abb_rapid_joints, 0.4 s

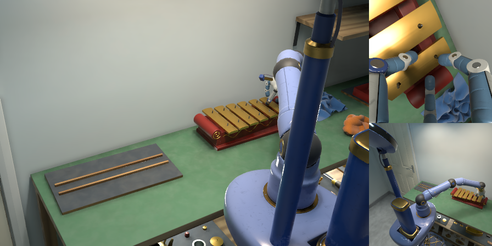R joints 32 72 -32 44 56 57 -5, 635 -441 113, 43 -2 -90, 44 -87 23, 40, tips 0 -31 146, 19 11 144, -27 15 146. Torso joints 587. Base. Camera -623 831 1042, 71 -47 -52, -53 -85 4
MoveAbsJ [32.1,72.2,-31.7,43.8,56.5,56.5,-5.4], vmax, fine, tool0;
g_MoveTo 39.9;
Set_thumb [0.0,-30.7,146.4];
Set_index [19.2,11.0,144.4];
Set_middle [-27.3,14.6,146.3];
Set_torso [586.8];
Set_base [0.0,0.0,0.0];

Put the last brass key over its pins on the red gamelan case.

MoveAbsJ [31.4,64.7,-32.5,48.2,54.2,60.1,-5.1], vmax, fine, tool0;
g_MoveTo 79.8;
Set_thumb [0.0,-50.9,146.4];
Set_index [42.6,24.6,146.5];
Set_middle [-44.8,25.6,146.4];
Set_base [0.0,-0.1,0.0];
